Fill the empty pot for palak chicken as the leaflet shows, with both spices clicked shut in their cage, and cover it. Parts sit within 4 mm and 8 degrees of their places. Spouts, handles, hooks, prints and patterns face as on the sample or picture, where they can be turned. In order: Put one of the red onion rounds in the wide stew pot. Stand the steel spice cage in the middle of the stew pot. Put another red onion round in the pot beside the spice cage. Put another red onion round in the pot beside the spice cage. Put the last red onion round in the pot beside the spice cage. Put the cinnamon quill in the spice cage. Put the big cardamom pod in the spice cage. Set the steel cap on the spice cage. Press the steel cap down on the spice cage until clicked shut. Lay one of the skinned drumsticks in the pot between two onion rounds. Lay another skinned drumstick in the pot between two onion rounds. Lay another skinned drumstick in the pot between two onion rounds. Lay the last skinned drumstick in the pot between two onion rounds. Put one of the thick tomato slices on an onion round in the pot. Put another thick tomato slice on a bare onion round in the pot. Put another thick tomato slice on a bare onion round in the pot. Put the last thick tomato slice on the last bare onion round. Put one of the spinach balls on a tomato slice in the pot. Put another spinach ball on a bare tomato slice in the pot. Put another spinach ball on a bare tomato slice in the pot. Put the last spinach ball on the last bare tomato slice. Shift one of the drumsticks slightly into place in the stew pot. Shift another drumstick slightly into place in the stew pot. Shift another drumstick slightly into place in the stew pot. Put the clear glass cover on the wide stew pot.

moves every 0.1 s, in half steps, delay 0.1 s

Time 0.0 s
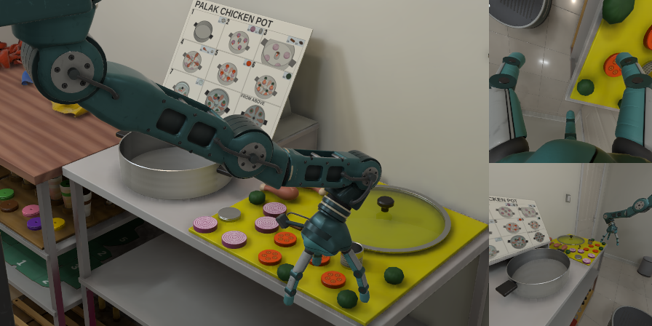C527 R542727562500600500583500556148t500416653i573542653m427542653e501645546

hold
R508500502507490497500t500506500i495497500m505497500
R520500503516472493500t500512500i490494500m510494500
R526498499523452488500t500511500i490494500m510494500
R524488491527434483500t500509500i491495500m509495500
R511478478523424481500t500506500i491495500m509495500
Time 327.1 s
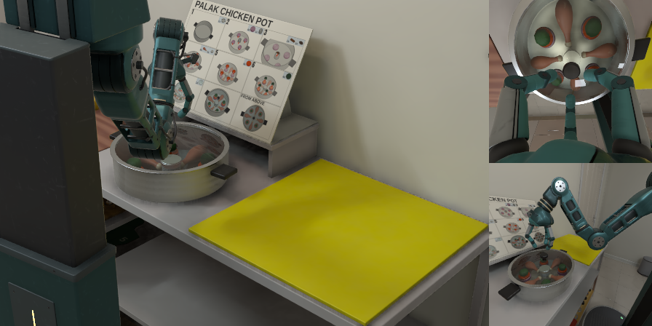C527 R455698709501600501524501403051t500467652i529517652m470517652e450689646

R500500500
hold
hold
hold
hold
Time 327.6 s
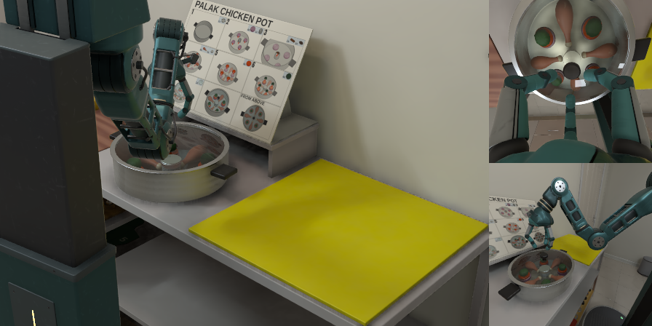C527 R455698709501600501524501403051t500467652i529517652m470517652e450689646

hold
hold
hold
hold
hold
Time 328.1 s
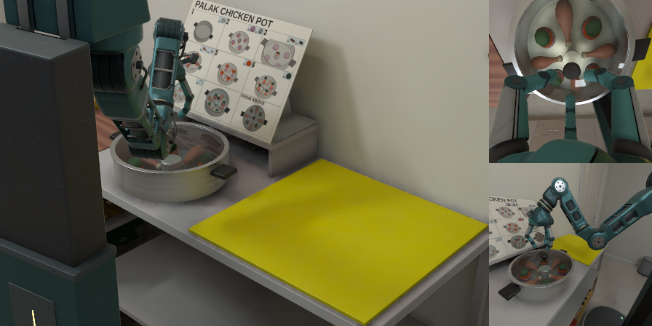C527 R455698709501600501524501403051t500467652i529517652m470517652e450689646

done
